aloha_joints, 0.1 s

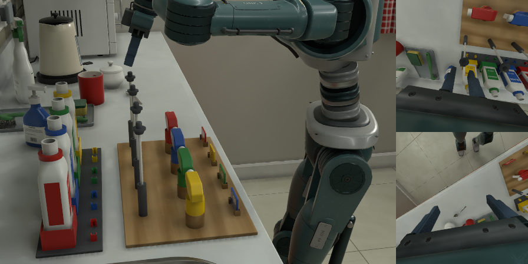R joints 121 50 -95 116 -64 98 -114, 371 -190 317, 0 0 -100, 0 100 0, 110. L joints 94 35 -83 105 -104 95 -100, 500 133 240, 34 6 -94, -20 98 0, 28. Torso joints 493. Base. Camera 166 1354 569, 13 -91 -38, -99 -14 0
[1.644, 0.617, -1.445, 1.838, -1.815, 1.658, -1.748, 0.25, 2.104, 0.874, -1.662, 2.017, -1.124, 1.709, -1.984, 1.00, 0.493, 0.000, 0.000, 0.000]

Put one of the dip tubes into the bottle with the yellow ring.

[1.638, 0.622, -1.447, 1.844, -1.819, 1.652, -1.751, 0.25, 2.104, 0.874, -1.662, 2.016, -1.124, 1.709, -1.983, 1.00, 0.493, 0.000, 0.000, 0.000]
